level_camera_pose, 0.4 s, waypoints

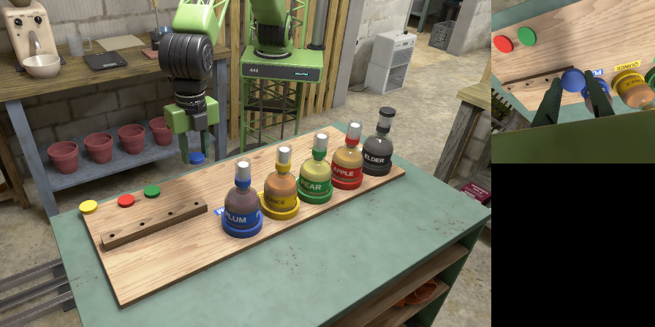R -106 504 732, 3 100 -6, 84 1 54, 40. Base. Camera 638, 1 58 82, 100 -2 0
R474626433503600494584501554040 B500500500

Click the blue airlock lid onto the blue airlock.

R489612421506599489584501554001
